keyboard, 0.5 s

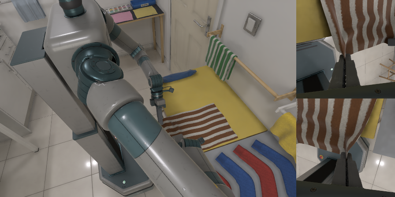R 49 859 336, -20 92 33, 24 38 -90, 2. L -7 858 511, 5 86 -51, 29 -50 -82, 3. Base. Camera 1641, -7 77 63, 100 9 0

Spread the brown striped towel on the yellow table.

R> d18 w6 x1 L> d18 w5 x1
